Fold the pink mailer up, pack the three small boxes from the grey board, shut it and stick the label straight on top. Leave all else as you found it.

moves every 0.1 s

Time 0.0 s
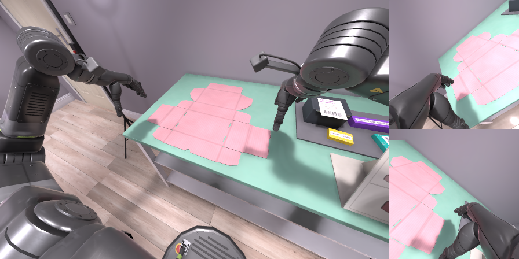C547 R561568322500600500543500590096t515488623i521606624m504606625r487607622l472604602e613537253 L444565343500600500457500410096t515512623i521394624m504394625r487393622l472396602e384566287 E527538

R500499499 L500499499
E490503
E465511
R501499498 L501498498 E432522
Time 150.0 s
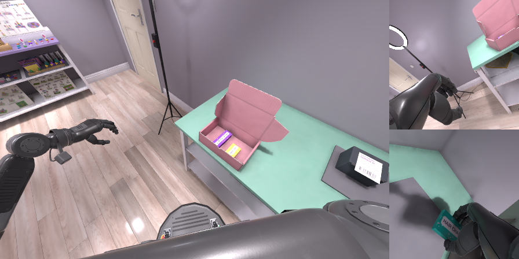C551 R705626256488598483581500442051t515515624i521581625m504581626r487579621l472576610e639531240 L415614328518594529451534420034t515478624i521429625m504428625r488428621l472426610e384600224 E490550

hold
hold
R488481508500494500500
R475466516500487500500e490473478
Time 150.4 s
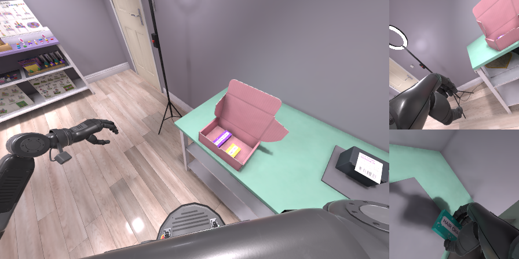C551 R704626256488598483582500442051t515515624i521581625m504581626r487579621l472576610e638529239 L415614328518594529451534420034t515478624i521429625m504428625r488428621l472426610e384600223 E490550

R462469525500480500500e488471477
R452485532500475500500e489477484
R448495536500471500500e491482490
R447499537500470500500e493487493
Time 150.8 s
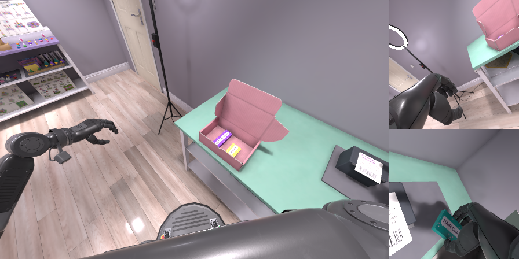C551 R686615269495598480597499476051t515515624i521581625m504581626r487579621l472576610e634518231 L415614328518594529451534420034t515478624i521429625m504428625r488428621l472426610e384600224 E490550

R447499536500471501500
R446499536500471501500
R446499535500471501500
R447499535500471500500
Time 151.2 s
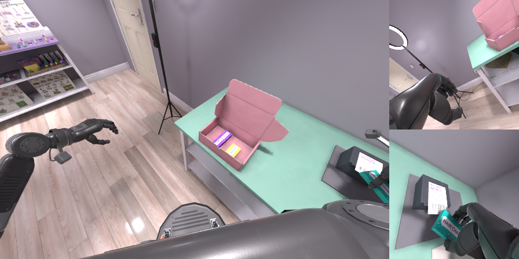C551 R664615284504598479598500518051t515515624i521581625m504581626r487579621l472576610e632515230 L415614328518594529451534420034t515478624i521429625m504428625r488428621l472426610e384600223 E490550

R448500535500471500500
R448500535500471501500
R449501535500472501500
R451504533500473501500
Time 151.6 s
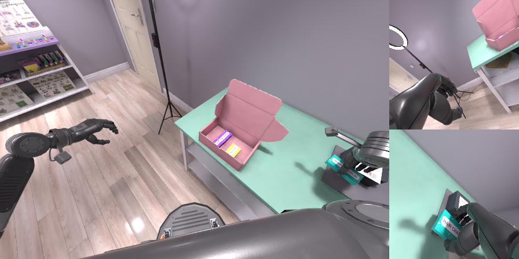C551 R642615298512598483582500557051t515515624i521581625m504581626r487579621l472576610e634518234 L415614328518594529451534420034t515478624i521429625m504428625r488428621l472426610e384600223 E490550

R458512528500477500500
R467519522500482500500
R481515513500489501500
R493506505
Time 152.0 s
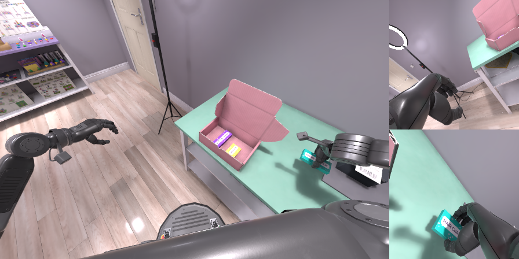C551 R629621307516598486565500576051t515515624i521581625m504581626r487579621l472576610e638525241 L415614328518594529451534420034t515478624i521429625m504428625r488428621l472426610e384600223 E490550

hold
hold
hold
hold
